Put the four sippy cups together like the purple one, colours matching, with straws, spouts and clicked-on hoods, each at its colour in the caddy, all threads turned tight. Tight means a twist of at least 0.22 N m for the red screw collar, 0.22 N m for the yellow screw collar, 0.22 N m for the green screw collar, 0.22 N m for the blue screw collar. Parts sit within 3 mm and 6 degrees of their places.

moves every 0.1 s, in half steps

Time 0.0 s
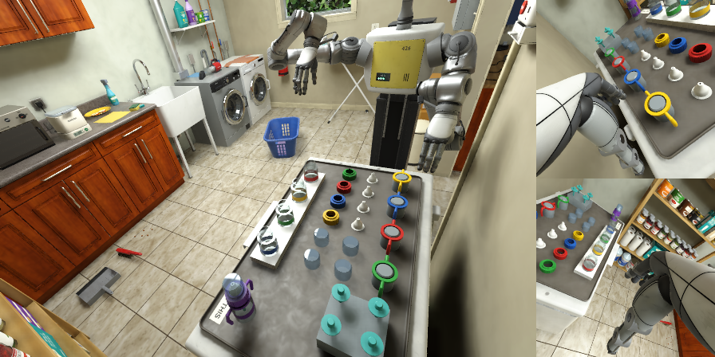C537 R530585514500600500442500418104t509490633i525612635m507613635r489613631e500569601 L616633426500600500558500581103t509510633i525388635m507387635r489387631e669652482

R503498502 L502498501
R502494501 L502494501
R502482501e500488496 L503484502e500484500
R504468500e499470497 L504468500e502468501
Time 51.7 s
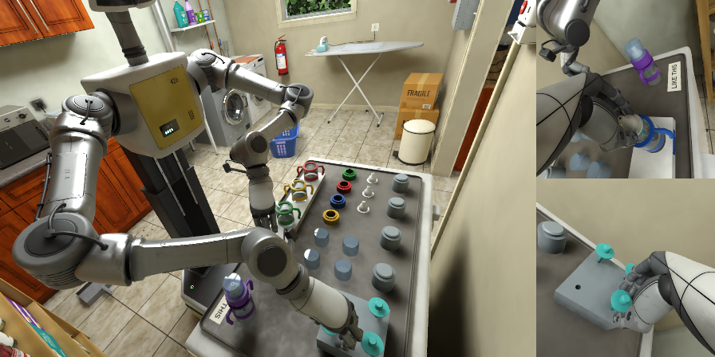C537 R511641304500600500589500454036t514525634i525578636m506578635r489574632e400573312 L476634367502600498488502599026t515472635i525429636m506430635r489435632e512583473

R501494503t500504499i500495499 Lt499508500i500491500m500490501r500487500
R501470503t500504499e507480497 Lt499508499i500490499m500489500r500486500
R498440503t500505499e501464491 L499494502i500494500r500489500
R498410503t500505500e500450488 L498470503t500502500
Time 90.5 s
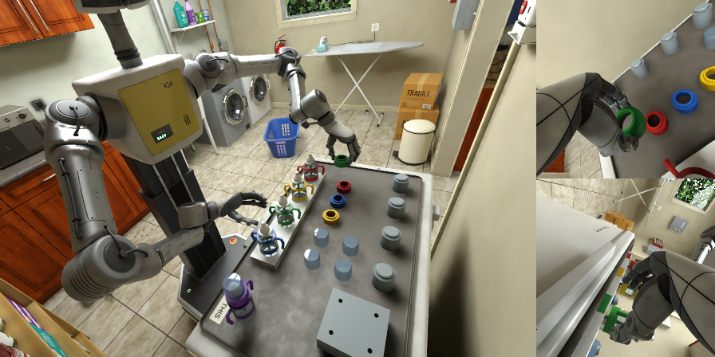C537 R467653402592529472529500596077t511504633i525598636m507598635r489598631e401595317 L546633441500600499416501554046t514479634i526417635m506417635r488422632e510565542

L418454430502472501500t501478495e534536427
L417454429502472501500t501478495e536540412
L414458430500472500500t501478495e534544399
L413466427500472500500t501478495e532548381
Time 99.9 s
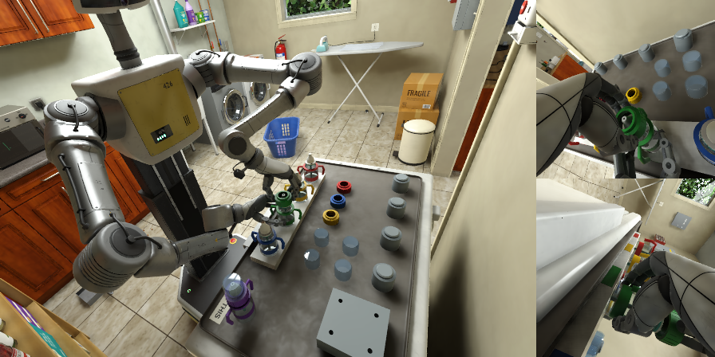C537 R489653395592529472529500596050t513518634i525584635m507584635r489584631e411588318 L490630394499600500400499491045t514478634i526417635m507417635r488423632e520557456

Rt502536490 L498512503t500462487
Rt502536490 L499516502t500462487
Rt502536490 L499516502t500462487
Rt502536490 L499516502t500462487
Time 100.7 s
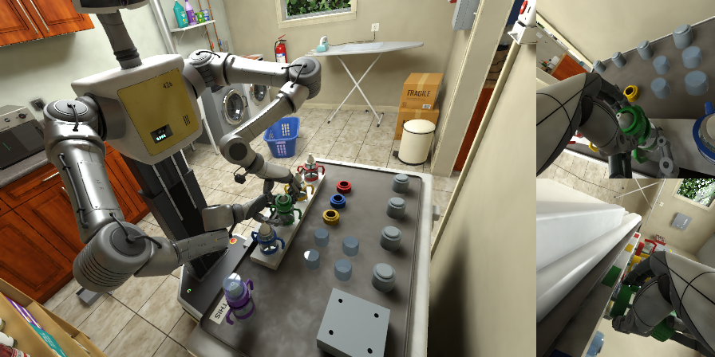C537 R489653395592529472529501596050t513518634i525584635m507584635r489585631e411588318 L490634394500600500400500491045t514478634i526417635m507417635r488423632e520560456

Rt502536490 L501508503t500462487
Rt502536490 Lt500462487
Rt502536490 L500502504t500462487
Rt502536490 L499490502t500462487
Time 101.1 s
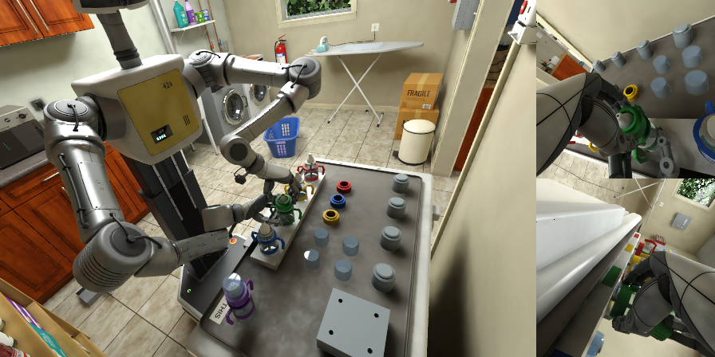C537 R489653395592529472529500596050t513518634i525584635m507584635r489585631e411588318 L490634394500600500400500491045t514478634i526417635m507417635r488423632e520560456

Rt502536490 L499482502t500462487e501484498
Rt502536490 L499476502t500462487
Rt502536490 L499480502t500462487
Rt502536490 L499486502t500462487
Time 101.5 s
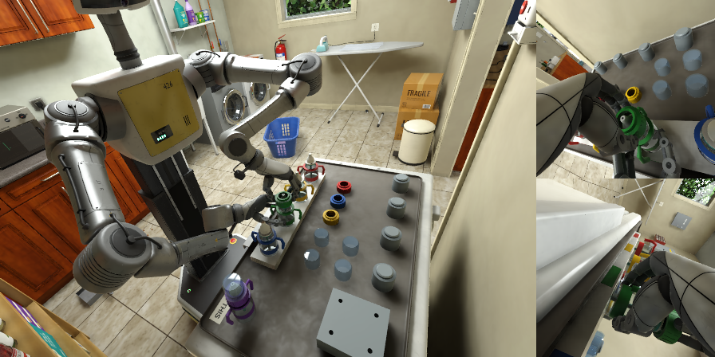C537 R489653395592529472529500596050t513518634i525584635m507584635r489585631e411588318 L491631394499600500400499491045t514478634i526417635m507417635r488423632e520557456

Rt502536490 L497492501t500462487
Rt502536490 Lt500462487
Rt502536490 L499498502t500462487
Rt502536490 Lt500462487
Rt502536490 Lt500462487
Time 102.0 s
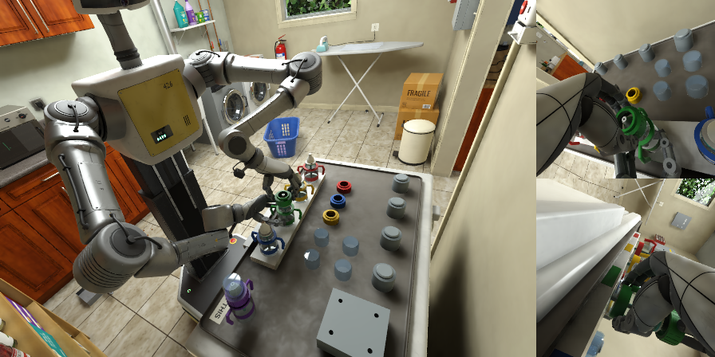C537 R489653395592529472529500596050t513518634i525584635m507584635r489585631e411588318 L491630394499600500400499491045t514478634i526417635m507417635r488423632e520556456

Rt502536490 Lt500462487
Rt502536490 Lt500462487m500514496
Rt502536490 Lt500462487
Rt502536490 Lt500462487
Rt502536490 Lt500462487
Rt502536490 Lt500462487
Rt502536490 Lt500462487
Rt502536490 L498500503t500462487
Rt502536490 Lt500462487
Rt502536490 L500504504t500462487
Rt502536490 L500508504t500462487
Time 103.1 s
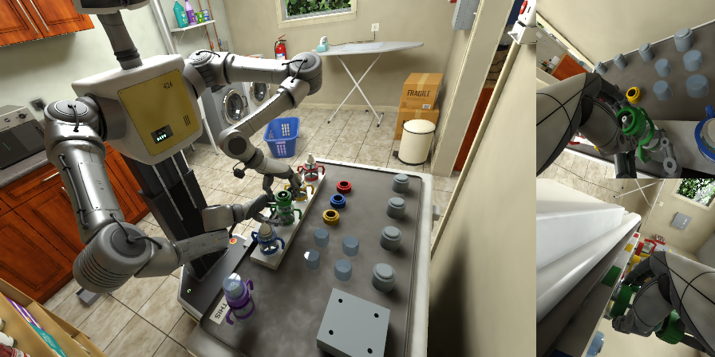C537 R489653395592529472529500596050t513518634i525584635m507584635r489585631e411588318 L490630394499600500400499491045t514478634i526417635m507417635r488423632e520557456

Rt501536490 L499514502t500462487
Rt501536490 L499518502t500462487
Rt501536490 L499518502t500462487
Rt501536490 L499514502t500462487
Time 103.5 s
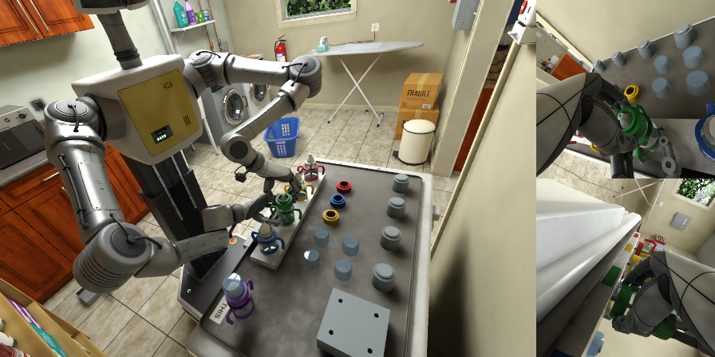C537 R489653395592529472529500596050t513518634i525584635m507584635r489585631e411588318 L491634394499600500400499491045t514478634i526417635m507417635r488423632e520559457

Rt501536490 L499510502t500462487
Rt501536490 Lt500462487
Rt501536490m500487497 Lt500462487
Rt501536490 Lt500462487
Rt501536490 Lt500462487
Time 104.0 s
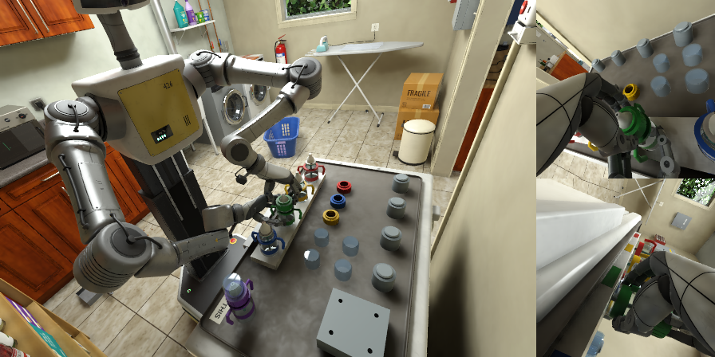C537 R489653395592529472529500596050t513518634i525584635m507584635r489585631e411588318 L491635394499600500400499491045t514478634i526417635m507417635r488423632e520560457

Rt501536490 L499498502501506498500t500462487
Rt501536490 L499500502498532499500t500462487e508480517
Rt501536490 L499502502498564499500t500462487
Rt501536490 L500502504498592499500t500462487
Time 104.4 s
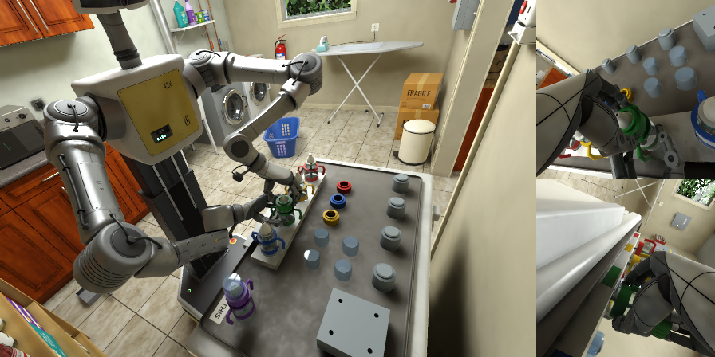C537 R489653395592529472529500596050t513518634i525584635m507584635r489584631e411588318 L491635394499600500401500514045t514478634i526417635m507417635r488423632e521556460

Rt501536490 L501502506500610500500t500462487e527452590
Rt501536490 L501502506498616499500t500462487e523448596
Rt501536490 L501502503498618499500t500462487
Rt501535490m499488497 L501502503497618501500t500462487e510446586
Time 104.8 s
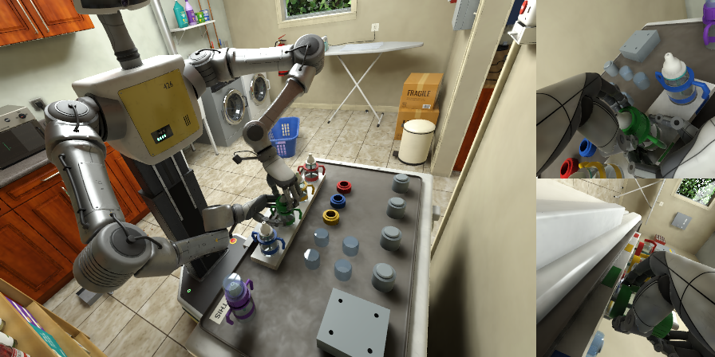C537 R489653395592529472529500596050t513518634i525584635m507584635r489584631e411588318 L491636395500600500442500581045t514478634i526417635m506417635r488423632e526546478

Rt501535490 L502502504499618502500t500462487
Rt501535490 L502502501499618502500t500462487
Rt501536490m500488497 L501502498497618501500t500462487
Rt501537490 L501500498497616501500t500462487
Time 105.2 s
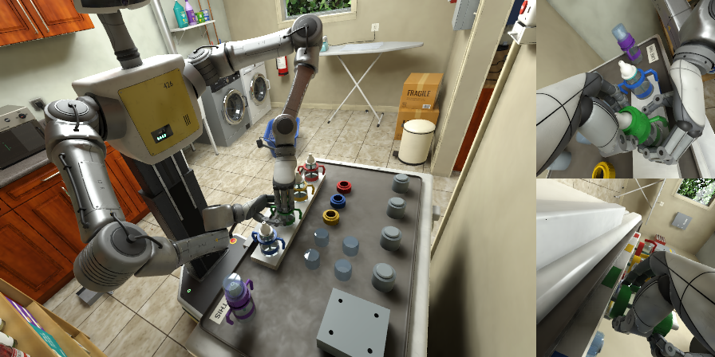C537 R489653395592529472529500596050t513518634i525584635m506584635r489584631e411588318 L491636395500600500513500599045t514478634i526417635m507417635r488423632e526532483

Rt501537490 L501500498499616502500t500462487e477440404
Rt501536490 L499500497500618500500t500462487
Rt501536490 L498500499500618500500t500462487e476498395
Rt501536490 L497500498502618501500t500462487e484540415
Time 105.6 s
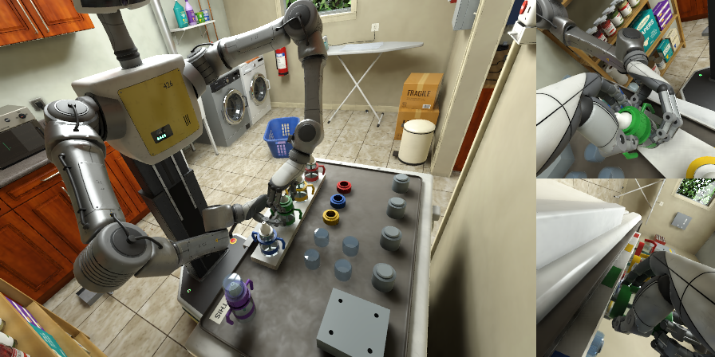C537 R489653395592529472529500596050t513518634i525584635m507584635r489584631e411588318 L492636394500600498588501547045t514478634i526417635m507417635r488423632e521523464

Rt501536490 L498500499503618499500t500462487e487560426
Rt501536490 L500502500503616499500t500462487
Rt501536490 L498502499501616498500t500462487e467538409
Rt501536490 L497500498501616498500t500463487
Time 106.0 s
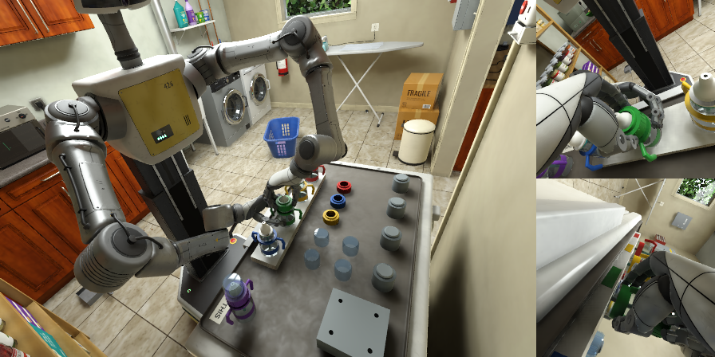C537 R490653395591529472529500596050t513518634i525584635m507584635r489584631e411588318 L492636394499600499594500465045t514478634i526417635m506417635r488423632e516532448

Rt501536490 L496502500501618498500t500462487
Rt501536490 L496502500501618498500t500462487
Rt501536490 L497500501500616496500t500462487
Rt501536490 L496502502500616496500t500462487
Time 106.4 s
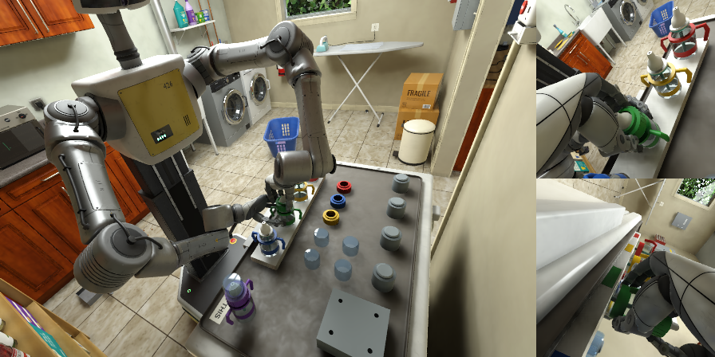C537 R489653395592529472529500596050t513518634i525584635m507584635r489584631e411588319 L491636394499600499536500407045t514478634i526417635m506417635r488423632e507531432

Rt501536490 L496502502499618497500t500462487
Rt501536490 L496502502499618497500t500462487
Rt501536490 L496502502499618497500t500462487e456456465
Rt501536490 L498502503501616498500t500462487
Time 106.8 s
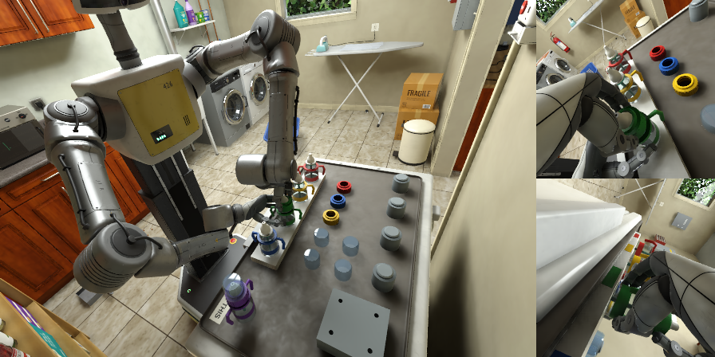C537 R489653395592529472529501596050t513518634i525584635m507584635r489584631e411588318 L491636394500600499454499411045t514478634i526417635m506417635r488423632e497523424

Rt501536490r500495500 L498502503500616500500t500462487
Rt501536490 L498502503498618499500t500462487
Rt501536490 L499502506498618499500t500462487e471452494
Rt501536490 L499502506499616497500t500462487
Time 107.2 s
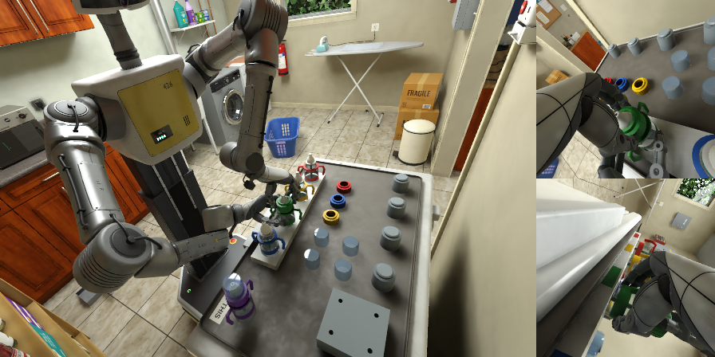C537 R489653395592529472529500596050t513518634i525584635m507584635r489584631e411588318 L491636394499600499403499476045t514478634i526417635m506417635r488423632e491512422

Rt501536490 L500502504501614498500t499471492i498519497m501510498
Rt501536490 L500502504500602500500t499490498i499506499m500503499
Rt501536490 L499502506500584500500t500501500i500499500m500499500
Rt501536490 L499502506498550499500r500499500
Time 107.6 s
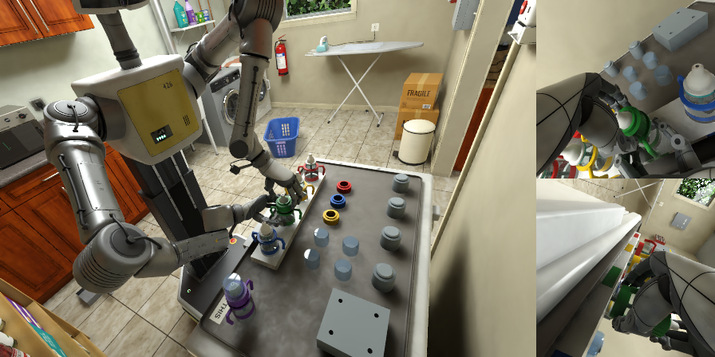C537 R489653395592529472529500596050t513518634i525584635m507584635r489584631e411588318 L491636395499600500412499547047t514480634i526416635m506416635r488423632e491505425

Rt501536490 L498500503m500499500r500498500
Rt501536490 Lt500500499i499500500r500498500
Rt501536490 Lt500502500i500498500m500497500r500496500
Rt501536490 Lt499507500i499494500m500493500r500492500
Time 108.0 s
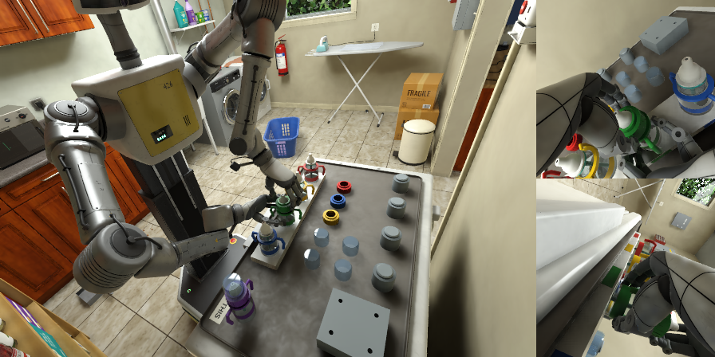C537 R489653395592529472529500596050t513518634i525584635m507584635r489584631e411588318 L491636395500600500416500554051t513481633i526414635m506414635r488421632e492505426

Rt501536490 Lt498510500i499489500m500490500r500487500
Rt501536490 Li499492500m500493500r500489500
Rt501536490 Lt499504500i500498500m500498500
Rt501536490 L499500502500478500500i500502500m500502500e491504488
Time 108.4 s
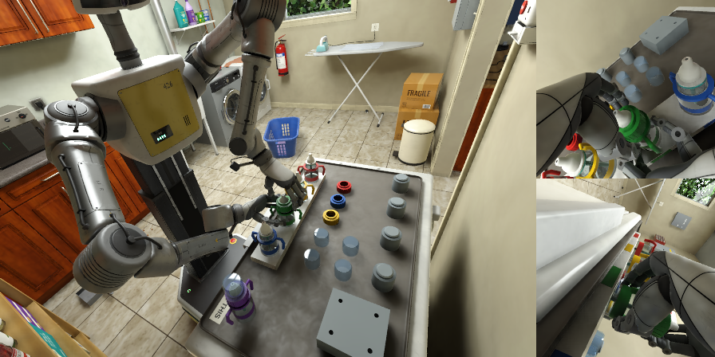C537 R489653395592529472529500596050t513518634i525584635m507584635r489584631e411588318 L491636395500600500416500554070t512491634i525404636m506405635r488408632e492505426

Rt501536490 L499500502500444500500i500503500
Rt501536490 L498498499500414500500t500499500m500502500
Rt501536490 L498498499500396500500i500502500
Rt501536490 L498500499502386501500i500501500
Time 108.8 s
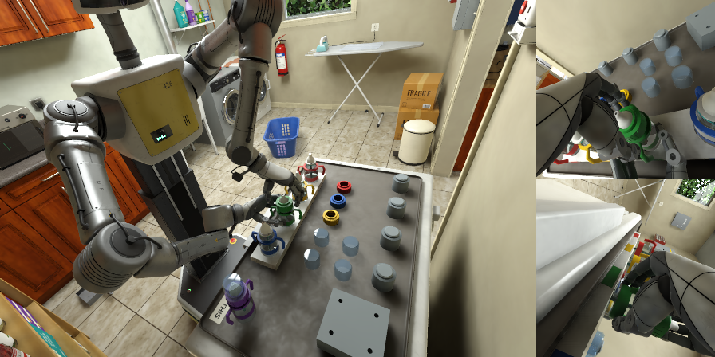C537 R489653395592529472529500596050t513518634i525584635m507584635r489584631e411588318 L491636394500600499400500502067t512491634i525407636m506408635r488407632e490509422

Rt501536490 L498500499501384503500e518548494
Rt501536490 L500500500501384503500
Rt501536490r500494499 L499500502501384503500
Rt501536490 L501500503501382503500
